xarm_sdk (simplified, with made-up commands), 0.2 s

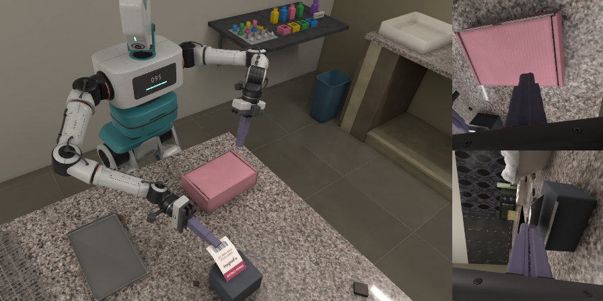R 762 -248 119, 99 9 -13, -13 -1 -99, 0. L 533 88 181, 14 -35 -93, 12 93 -34, 0. Base. Camera 1174 -690 1044, -50 55 -67, 70 71 6
right.set_servo_cartesian([761.6, -247.8, 119.1, -97.4, 0.3, -84.6])
right.set_gripper_position(2)
left.set_servo_cartesian([533.2, 88.4, 180.8, -160.1, 9.9, 176.0])
left.set_gripper_position(0)
base.move(0.0, 0.0, 0.0)

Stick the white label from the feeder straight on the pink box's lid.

right.set_servo_cartesian([745.2, -249.5, 147.2, -99.8, 0.0, -84.6])
right.set_gripper_position(0)
base.move(-0.2, 0.0, 0.0)
